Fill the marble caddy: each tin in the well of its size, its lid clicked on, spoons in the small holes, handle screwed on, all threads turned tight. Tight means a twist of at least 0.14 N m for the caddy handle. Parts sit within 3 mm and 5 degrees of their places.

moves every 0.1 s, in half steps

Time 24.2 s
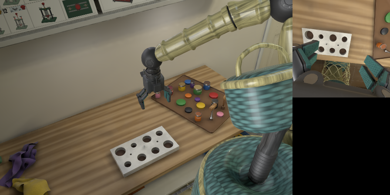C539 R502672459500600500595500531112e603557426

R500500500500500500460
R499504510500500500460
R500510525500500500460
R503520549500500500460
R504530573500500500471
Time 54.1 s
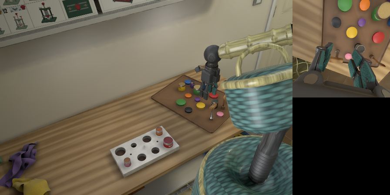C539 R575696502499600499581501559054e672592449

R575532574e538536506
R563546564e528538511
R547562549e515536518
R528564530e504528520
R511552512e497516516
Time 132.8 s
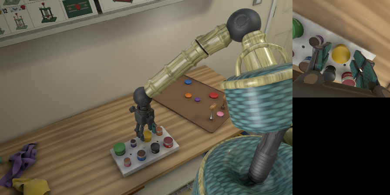C539 R489715455500600500578500563061e585585455

R521444528e550484501
R538456552e563496512
R554474574500500500500e572504519
R561488585e572512523
R563496585e568516524
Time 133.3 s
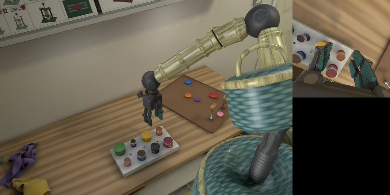C539 R501705470500600500578500563057e602584458

R563502585e562518522
R563506585e558520521
R563510585e555524520
R563512585e553526519
R561514585e550526520
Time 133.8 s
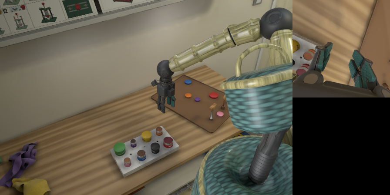C539 R518707494500600499578501563057e619591464

R561516585e546528519
R562520583e543530518
R561520585e541530515
R561520585e539532517
R562522583e537534516
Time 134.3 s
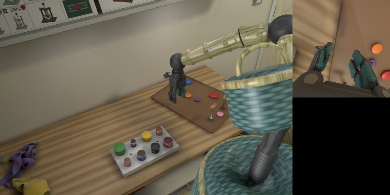C539 R536712518500600499578501563057e631600470

R562524583e532536517
R560528582e528538517
R557530579e522536516
R551530569e518534514
R535526549e511526512
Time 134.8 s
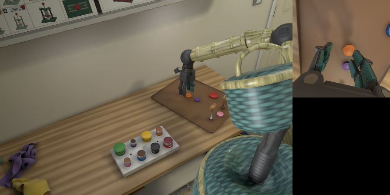C539 R552720540500600499578501563057e639610474

R521522528
R507510511
R501502503
R500498500502500501500
hold
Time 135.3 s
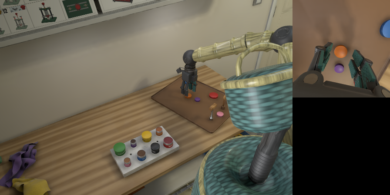C539 R555723543500600500578500563057e640613476

R498502499
R498518499
R498532499
R498534499
R498524499
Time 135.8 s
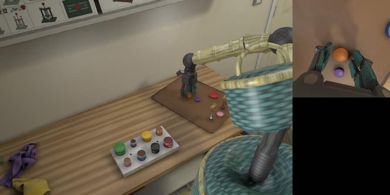C539 R555729544500600500578500563057e638615477

R499512497
hold
hold
R500498500500500500472
hold
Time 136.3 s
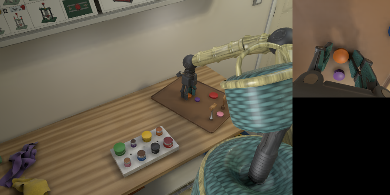C539 R555730543500600500578500563054e638615477

hold
hold
hold
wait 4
R498480499e506494496
R496460494e509484490
